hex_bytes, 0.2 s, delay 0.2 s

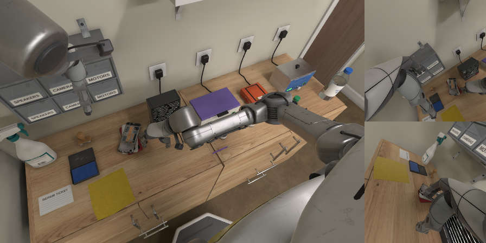R -94 772 389, -2 100 1, -99 -2 16, 77, tips 11 5 133, 26 97 136, 7 98 135, -11 44 72. L -217 357 321, 0 100 0, 43 0 -90, 104, tips 9 10 133, 25 -112 135, 6 -113 135, -11 -113 131. Camera 882, 2 84 55, 100 -2 0

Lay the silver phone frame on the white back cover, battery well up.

8028057F78008008004138008008008008008008008008008008008007FD7FC802800800800000800800800800800800800800800800800800
